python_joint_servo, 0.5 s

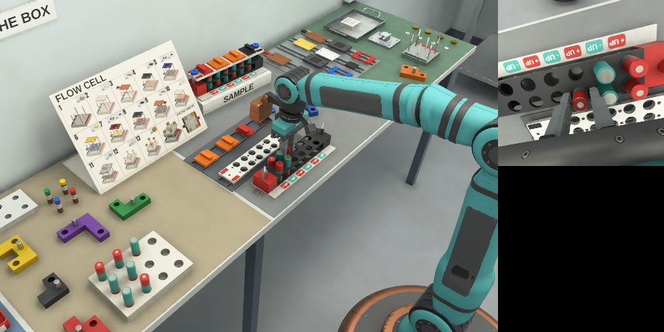R joints -16 -1 108 0 72 -1, 614 163 66, 0 0 -100, -30 95 0, 27. Camera -273 859 1030, 62 -39 -68, -51 -86 3
arm.servo_j([-0.285, -0.014, 1.893, 0.002, 1.256, -0.017])
arm.gripper.move(0.027)

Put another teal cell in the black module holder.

arm.servo_j([-0.320, -0.032, 1.819, 0.001, 1.348, 0.018])
